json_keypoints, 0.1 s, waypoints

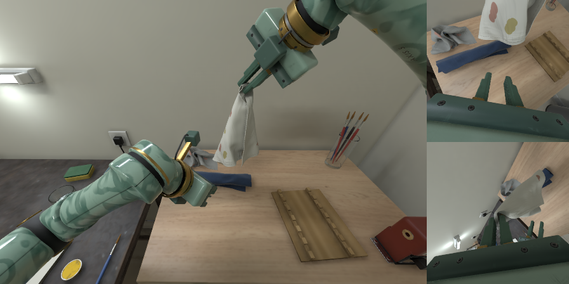R 539 -71 1206, 52 41 -75, -50 -56 -66, 9. L 453 17 975, 49 -40 -77, -66 -75 -2, 27. Base. Head 0 36. Camera 188 0 1308, 81 0 -59, 0 -100 0
{"right": {"points": [476.4, -121.0, 1295.6, 546.2, -63.2, 1215.7, 531.6, -79.4, 1196.5]}, "left": {"points": [394.3, 64.9, 1067.4, 437.6, -1.2, 974.0, 468.7, 34.6, 975.2]}, "base": [0.0, 0.0, 0.000], "head": [0.001, 0.629]}

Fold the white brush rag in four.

{"right": {"points": [475.9, -121.8, 1294.9, 545.2, -64.6, 1214.2, 532.0, -79.5, 1196.8]}, "left": {"points": [376.3, 34.4, 1063.6, 443.7, -30.2, 984.6, 468.5, 10.2, 987.0]}, "base": [0.0, -0.2, 0.000], "head": [0.001, 0.647]}
